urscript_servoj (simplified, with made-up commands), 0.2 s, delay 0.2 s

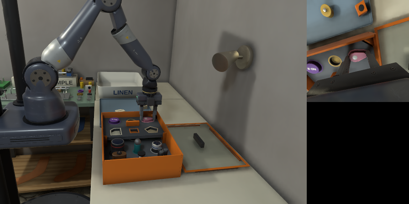R joints -9 46 94 0 40 -81, 486 65 84, -1 -1 -100, 100 0 -1, 50. Torso joints 503. Base. Camera 269 -869 533, 23 90 -36, 97 -22 7
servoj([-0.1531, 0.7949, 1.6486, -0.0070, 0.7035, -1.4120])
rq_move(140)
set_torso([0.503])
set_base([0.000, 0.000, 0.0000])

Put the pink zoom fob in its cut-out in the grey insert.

servoj([-0.1543, 0.7980, 1.6450, -0.0077, 0.7051, -1.4103])
rq_move(114)
set_base([0.000, 0.000, -0.0003])
